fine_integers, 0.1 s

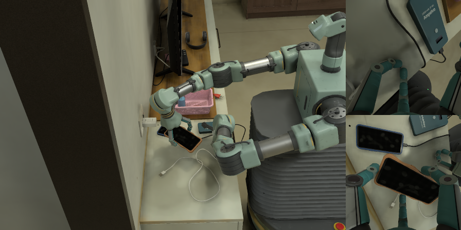R 593 -82 117, -22 -23 -95, -71 70 -1, 97, tips 0 -65 147, 45 25 147, -46 24 147. L 398 -120 15, 0 -47 -88, -2 -88 47, 75, tips 0 112 126, 11 -5 145, -11 -6 144. Base. Camera 507 1217 1280, 6 -77 -63, -100 -2 -7
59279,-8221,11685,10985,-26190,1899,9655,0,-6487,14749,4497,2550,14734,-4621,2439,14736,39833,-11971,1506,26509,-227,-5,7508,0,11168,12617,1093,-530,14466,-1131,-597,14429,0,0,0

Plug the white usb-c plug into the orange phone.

59281,-8222,11761,10985,-26181,1888,8155,0,-5118,14858,2298,1537,14390,-2407,1504,14470,39795,-11969,1334,26517,-223,-23,8146,0,11116,12688,1717,-1037,14618,-1648,-1006,14580,-8,-3,0
